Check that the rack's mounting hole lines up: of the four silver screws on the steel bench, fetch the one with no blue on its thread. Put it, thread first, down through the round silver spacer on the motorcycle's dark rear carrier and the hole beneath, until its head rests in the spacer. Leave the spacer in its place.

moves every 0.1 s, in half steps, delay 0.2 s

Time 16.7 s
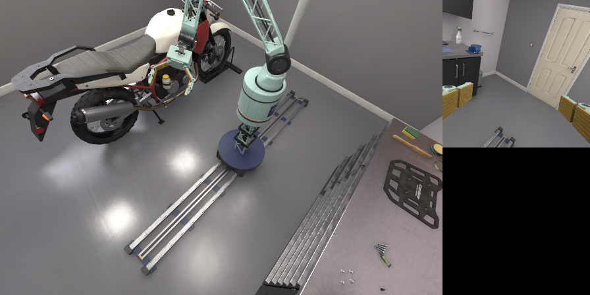C558 R451695453477530408403486520176e506557530

hold
B500497500
B500488500
B500475500
B499462500
B499451500
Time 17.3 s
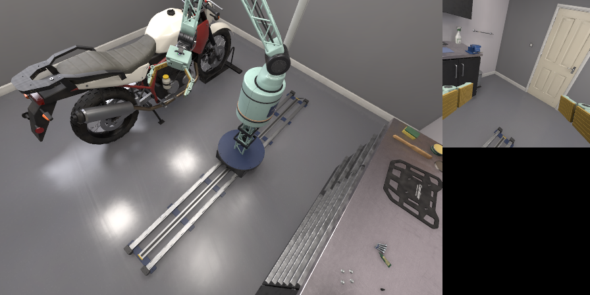C558 R449695451477530408403486520176e505557529

B499444500
B499440500
B499438500
B499439499
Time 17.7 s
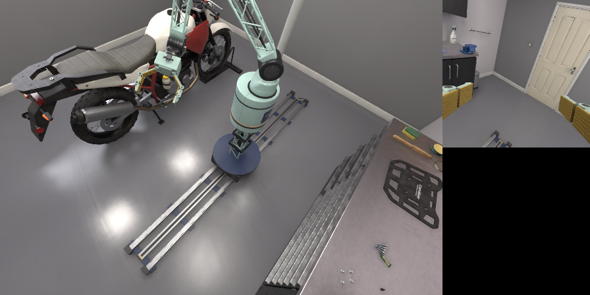C558 R435695435477530408403486520176e493557515

B499443500
B500449500
B500458500
B499469500
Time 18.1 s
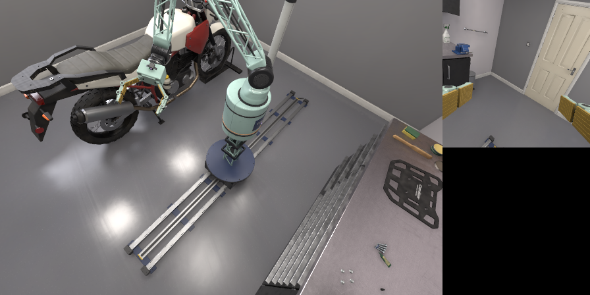C558 R419695417477530408403486520176e476557496

B499483500
hold
hold
hold
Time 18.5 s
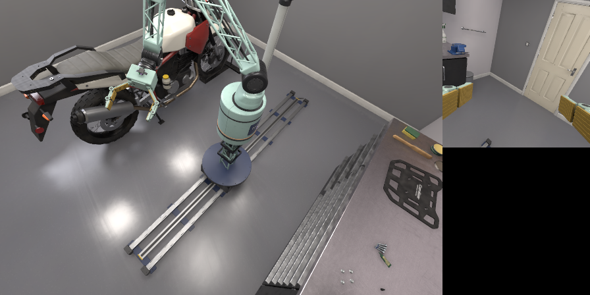C558 R411695408477531408403486519176e467557486

hold
hold
hold
R517494481504498499460
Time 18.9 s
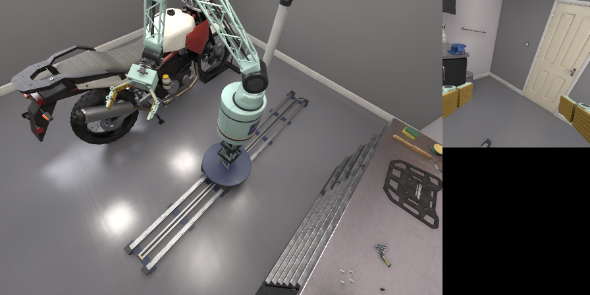C558 R412695409477530408403486520176e467557486

R536488457509496497460
R562480431518494496460
R578476415521494494460
R588472409524492496460
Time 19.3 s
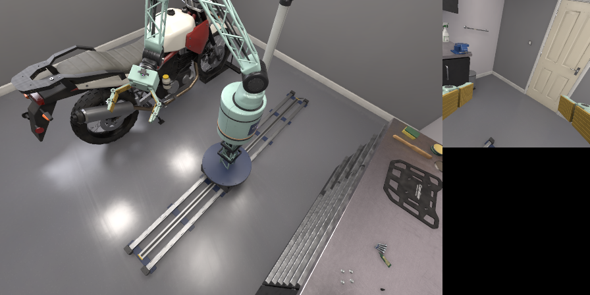C558 R416693403479534408402487517170e471554483

R591472410524492496460
R589472417522492496460
R592470418519492500460
R590472421517490500460
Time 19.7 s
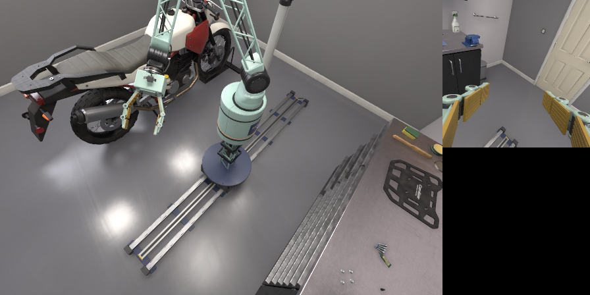C558 R432689387484547413401488511120e493541469

R590472425515490501460
R588472426513490502463
R591472429511490500500
R592472431509490501500
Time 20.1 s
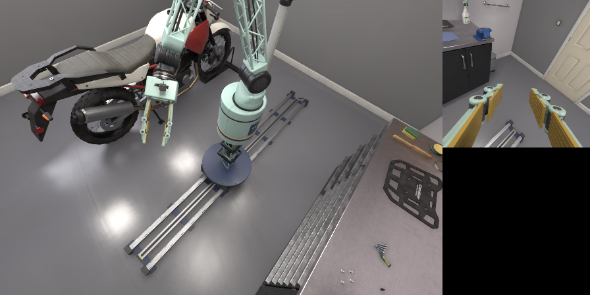C558 R453682368489559420401487503055e516533462

R593474432507490502500
R598474430505488502500
R598474430505488502500
R599476432504486501500
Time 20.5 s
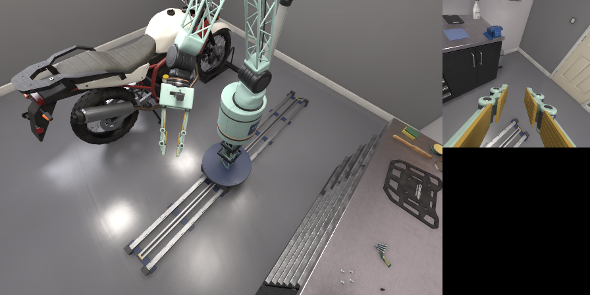C558 R472677353493565424401485497040e533528460

R603476433504486501500
R604478435503484501500
R609478437501484502500
R612480438501484502500
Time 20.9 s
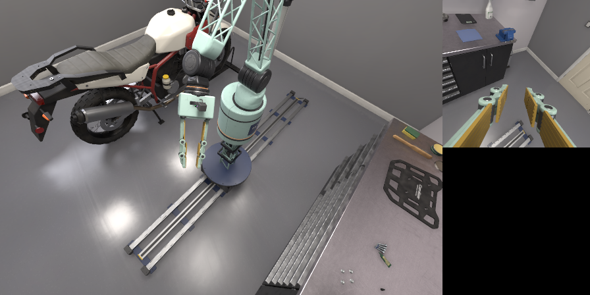C558 R493672339497568427402483489040e545526461

R615480437503482501500
R620482437502480499500
R622484439500480500500
R627486439500480500500
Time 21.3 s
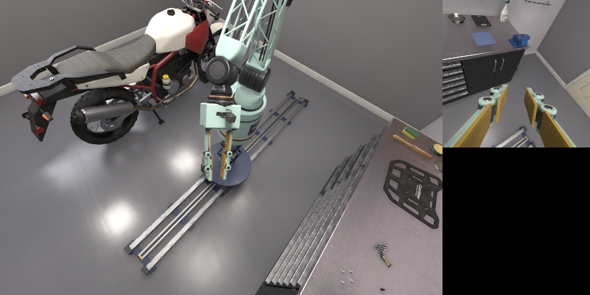C558 R517668326502571429404481478040e553526461

R630490442501478502500
R631492444501478502500
R634496447500476500500
R638498448500476500500
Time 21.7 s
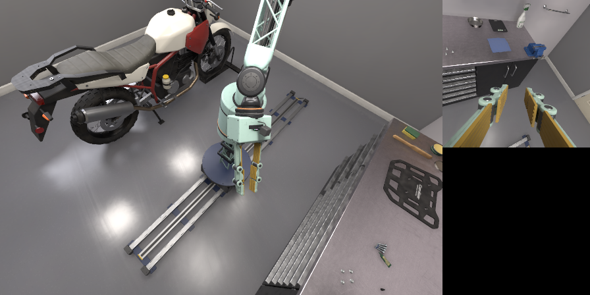C558 R543665314508572431408478467040e558526458

R639504450501476502500
R642504453501476502500
R644510456501476502500
R642512457501474502500
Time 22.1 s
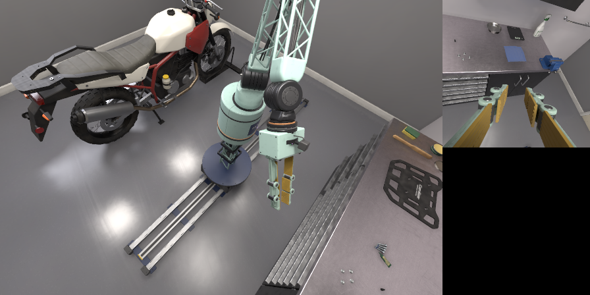C558 R572666303515574434415475454040e563527450

R643516461501474502500
R642518463501474502500
R643522465501474502500
R643524467503474501500
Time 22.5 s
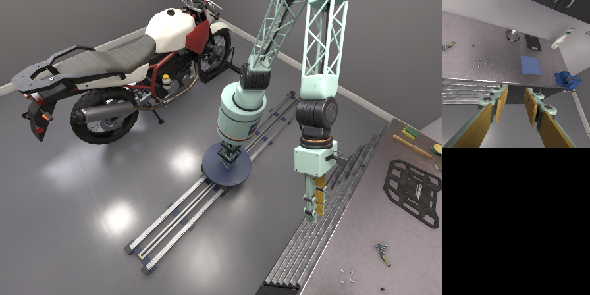C558 R601669295522575438424473441040e571530439

R645530471503474501500
R644534475503474501500
R643540478504476501500
R644542480505476502500
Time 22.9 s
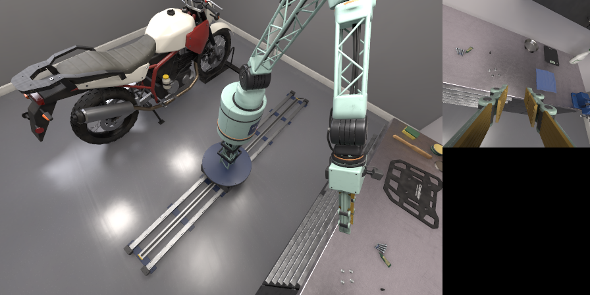C558 R631676289529577443436471428040e581535426

R643550484505474502500
R639554490507474502500
R636560493510474503500
R637566495510476505500
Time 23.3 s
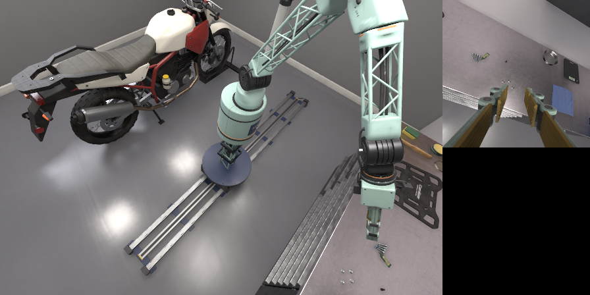C558 R660685285534581452450473418040e594542413

R632574501510476505500
R629578504513478506500
R625586504513478508500
R621592505514480510500
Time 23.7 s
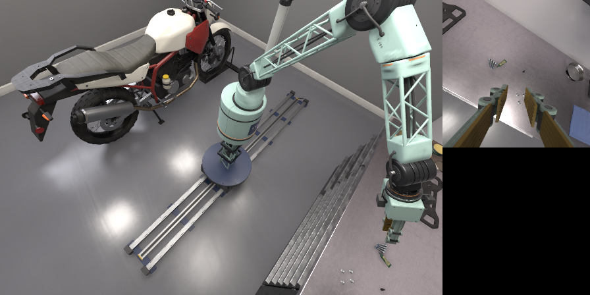C558 R684697285536586463463476410040e610554400

R615596507515482512500
R609596507516484514500
R599598504514486516500
R588596502512490517500
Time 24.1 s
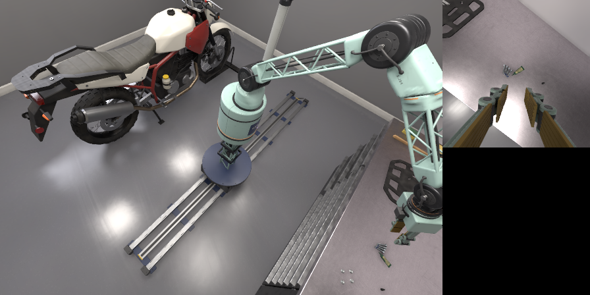C558 R713717286531593480480486403040e629571387

R583592500512494517500
R576588498510498516500
R569584496508500516500
R561578497505502515500
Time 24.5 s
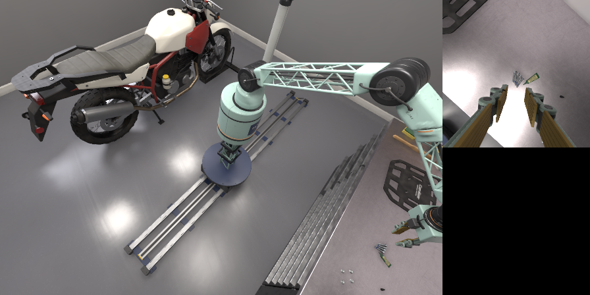C558 R731736287518598492488495401040e649596377

R555576493505504513500
R550574492504506511500
R543564489502508510500
R537558491500508506500
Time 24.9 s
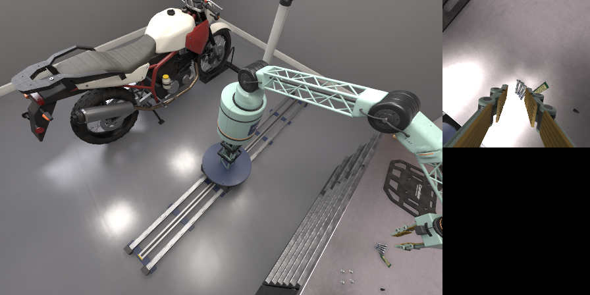C558 R744751286506600498486499401040e664622371

R525542493499506504500
R514528493499504503500
R511518494500504500500
R507510495
